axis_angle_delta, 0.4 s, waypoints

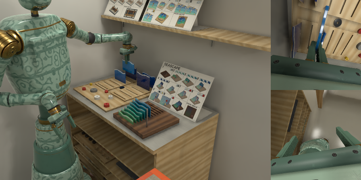R 249 -142 924, 49 -1 -87, -1 -100 1, 110. L 262 690 1072, 0 1 -100, -50 -87 -1, 6. Base. Camera 1010 -1096 1707, -32 85 -41, 93 36 1

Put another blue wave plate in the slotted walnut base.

right position: 0.0 0.0 0.0
left position: 8.7 -12.0 3.5; rotation: -0.72 -0.15 -0.67 0.7; gripper: 0.0
base: 0.0 0.0 0.0
